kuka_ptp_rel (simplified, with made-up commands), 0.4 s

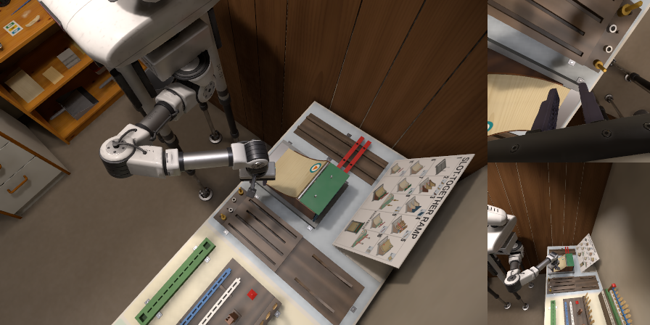R joints 75 106 -89 133 -78 80 -81, 583 -51 123, -1 -2 -100, -67 -75 2, 30. Torso joints 646. Base. Camera 871 -258 1106, -35 20 -91, 67 74 -9

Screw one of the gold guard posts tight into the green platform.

PTP_REL {A1 11.73, A2 -3.82, A3 -4.06, A4 6.42, A5 -6.98, A6 -2.15, A7 -16.37}
